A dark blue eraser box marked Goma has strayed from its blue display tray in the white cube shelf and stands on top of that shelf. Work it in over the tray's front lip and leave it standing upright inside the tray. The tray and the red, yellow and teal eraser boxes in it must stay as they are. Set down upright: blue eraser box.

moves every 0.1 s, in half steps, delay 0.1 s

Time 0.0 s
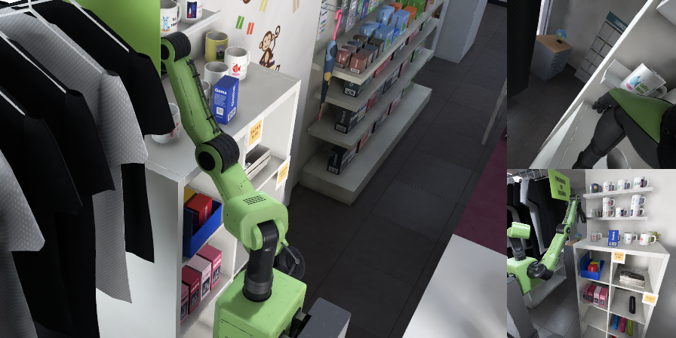C536 R438719602500600500413500550096t515488623i521606624m504606625r487607622e494730568

hold
R503502511
R509506529499502502500
R516510545499504502500
R519514555497504503500
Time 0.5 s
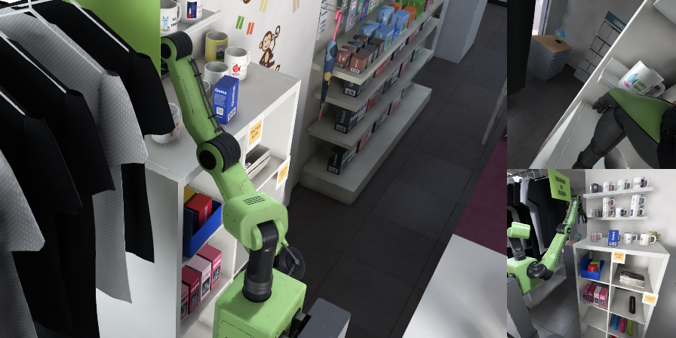C536 R440720607499600499414499551096t515488623i521606624m504606625r487607622e496730571

R521516563497506505500
R525518570497506505500
R530520581498510507500
R540522590497512509500
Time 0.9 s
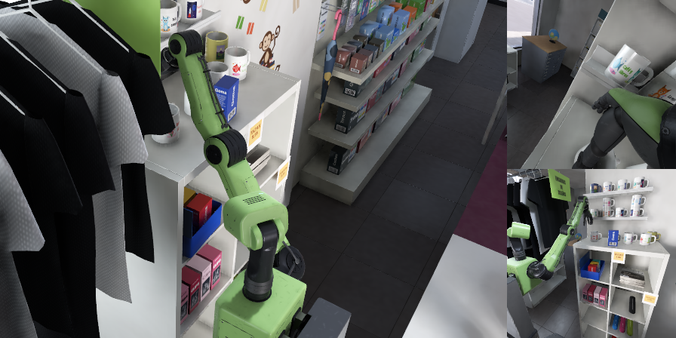C536 R445724622494600497417497555096t515488623i521606624m504606625r487607622e501732578

R548520596498516513500
R557516598498522515500
R561510590497526518500
R563502579498530520500
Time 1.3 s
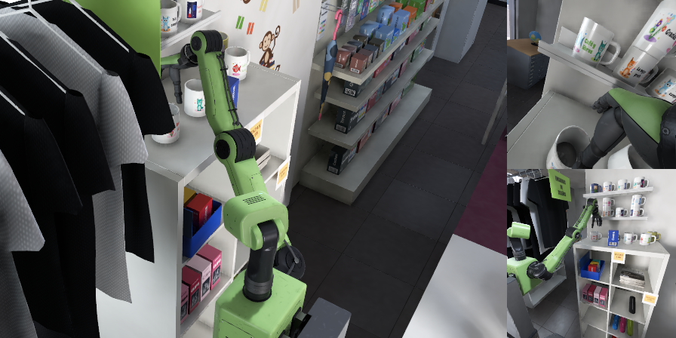C536 R456728643483598496427490567096t515488623i521606624m504606625r487607622e507737588

R563492563498532520500
R561488549496532522500
R559484537496532522500
R559482530498532521500
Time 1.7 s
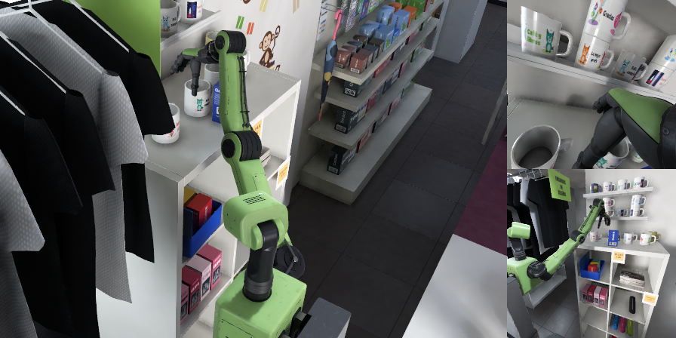C536 R467726654469595498444483581096t515488623i521606624m504606625r487607622e510742594

R557482525498532521500
R556484519498532521500
R555486515498530521500
R555488515499530523500
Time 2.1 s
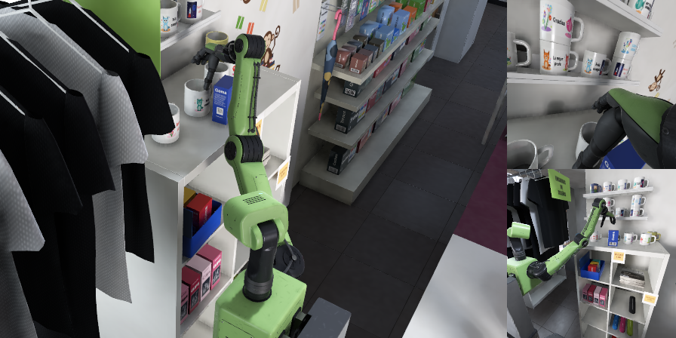C536 R480721660452588507471477593096t515488623i521606624m504606625r487607622e513750601

R556490512499530523500
R556492512499530523500
R553494511501530523500
R549498510500528521500
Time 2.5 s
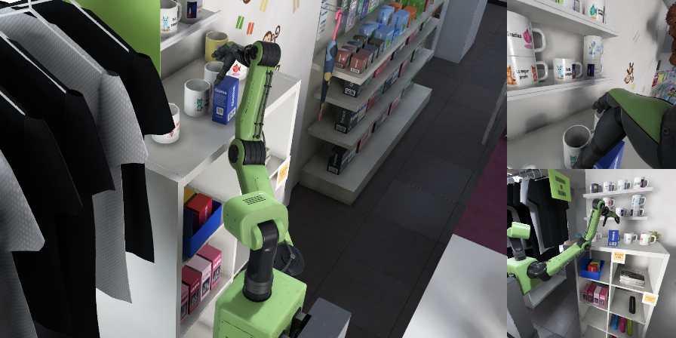C536 R491719663440578519497475597096t515488623i521606624m504606625r487607622e516756606

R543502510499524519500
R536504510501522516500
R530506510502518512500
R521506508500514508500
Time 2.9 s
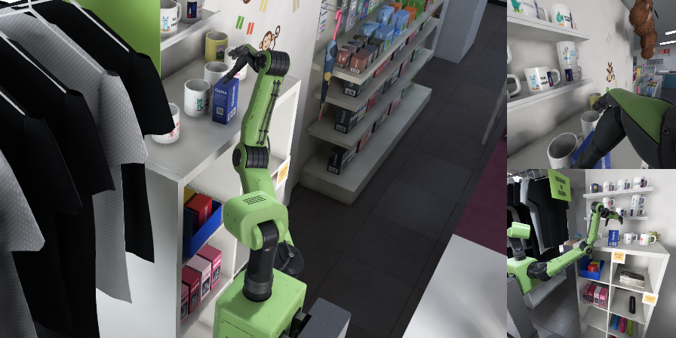C536 R499719666435570529516475595096t515488623i521606624m504606625r487607622e519762609

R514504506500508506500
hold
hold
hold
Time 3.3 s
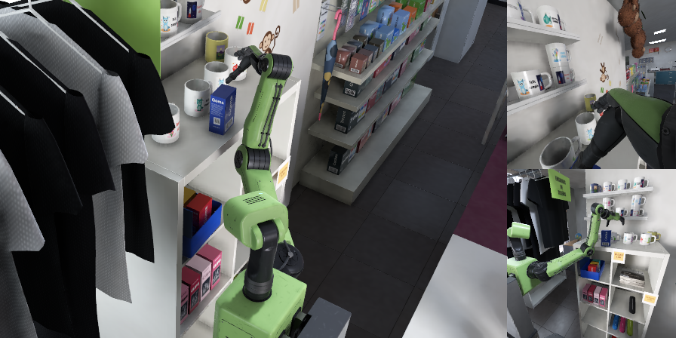C536 R501719667434568532521476595096t515488623i521606624m504606625r487607622e520763610

hold
hold
R502482491503496503500
R506462484504494505500
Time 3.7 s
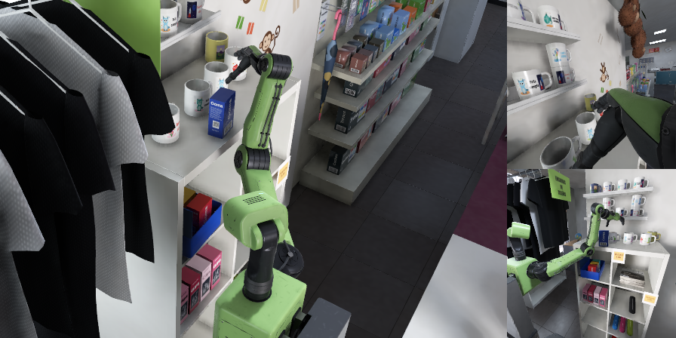C536 R501718667434568532520475595096t515488623i521606624m504606625r487607622e519762610

R511444474506490507500
R513432467507488508500
R513424461509486510500
R515422458509486510500
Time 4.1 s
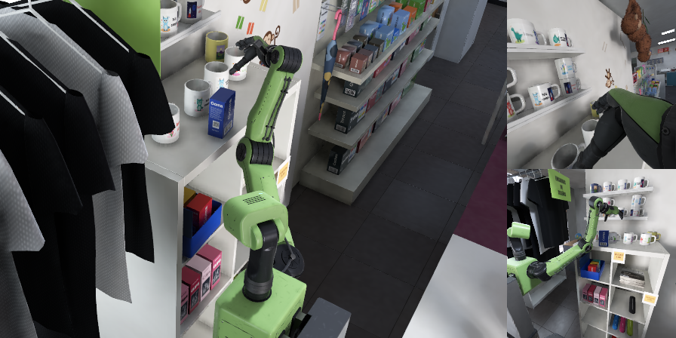C536 R503705660427562528513472595096t515488623i521606624m504606625r487607622e521752605

R516432456507486508500
R514446456504488507500
R515466460501492504500
R511480466501494502500
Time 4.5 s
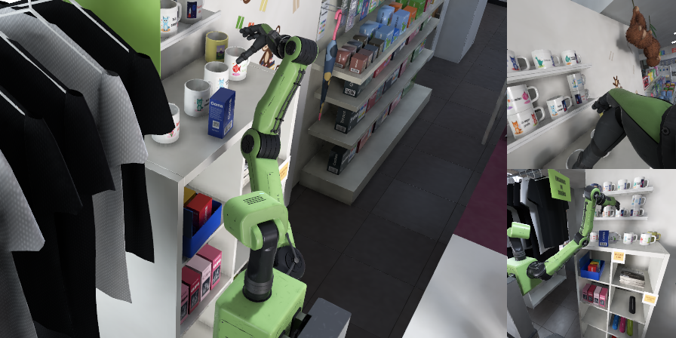C536 R506693651422558524506469595096t515488623i521606624m504606625r487607622e524742600

R506492479
hold
hold
hold
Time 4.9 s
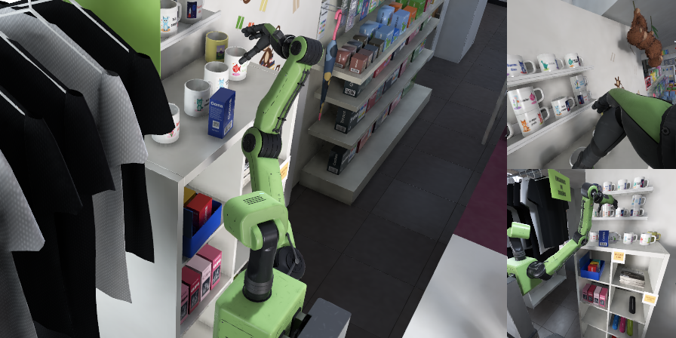C536 R507692648421557523505469595096t515488623i521606624m504606625r487607622e524741599

hold
R499506498e502504499
R499518498e502518499
R500534500e502532499
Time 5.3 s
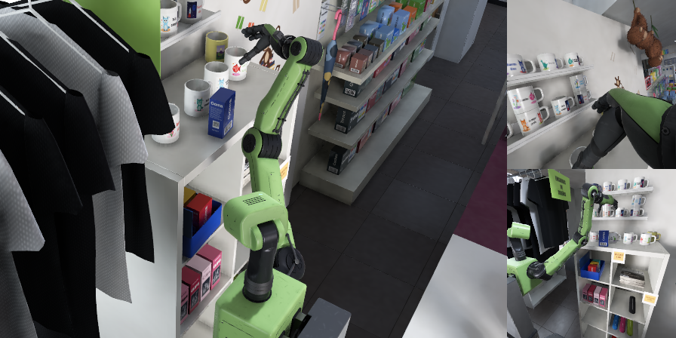C536 R507694648421557523505469595096t515488623i521606624m504606625r487607622e524743599

R500546500e501544502
R500556500e497552505
R498558501e497552505
R498554501e499548502
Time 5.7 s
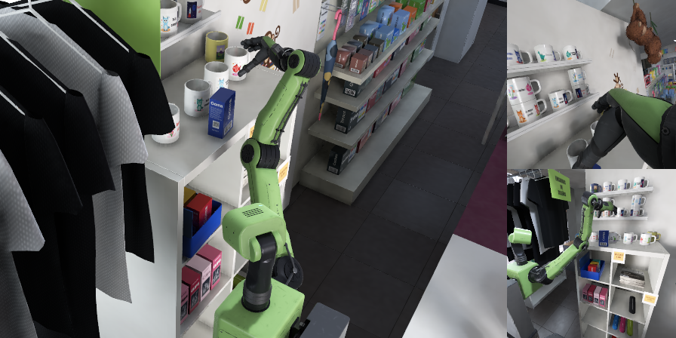C536 R507705648422558523506469595096t515488623i521606624m504606625r487607622e524753599

R499550498501498502500e501546502
R499548498e500546500
R500548500e500544500
R500546500e502544499
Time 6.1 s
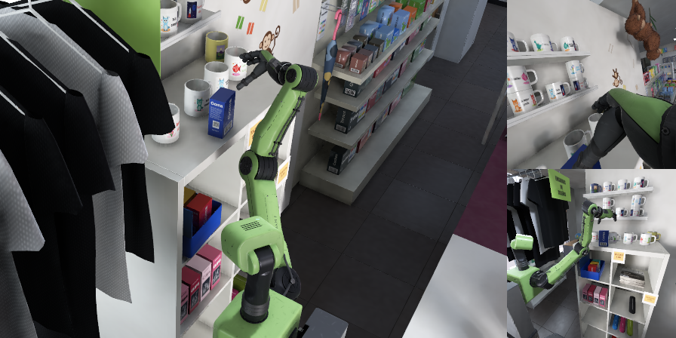C536 R507715648422558523506470595096t515488623i521606624m504606625r487607622e524763600

R500546500e500544500
R499546498e500544500
R499540498e501540498
R499528498e505528494
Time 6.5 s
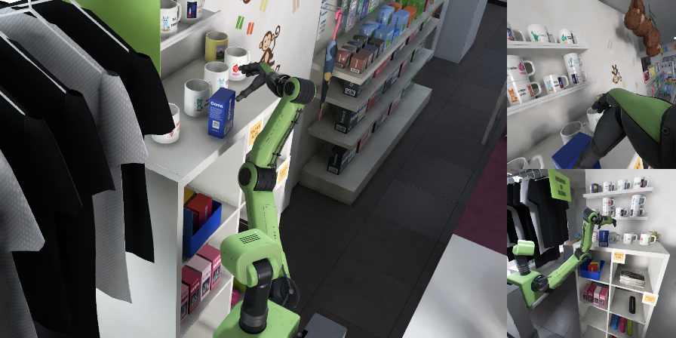C536 R507724648422558523505470595096t515488623i521606624m504606625r487607622e524773599

hold
hold
hold
hold
